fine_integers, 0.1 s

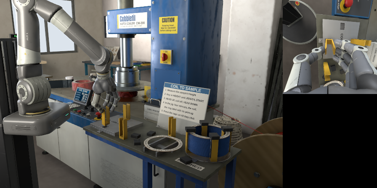R 349 152 132, -7 29 -95, 59 78 20, 29, tips 0 -26 176, 30 22 177, 0 26 178, -30 22 177. Base. Camera 712 -1057 496, -14 96 -23, 99 14 -1
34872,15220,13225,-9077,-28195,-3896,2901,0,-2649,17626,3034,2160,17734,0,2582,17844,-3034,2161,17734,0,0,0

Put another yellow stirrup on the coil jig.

34861,15298,12514,-9173,-28082,-4110,1417,0,-2250,17496,3034,2175,17729,0,1997,17683,-3034,2175,17729,0,0,2
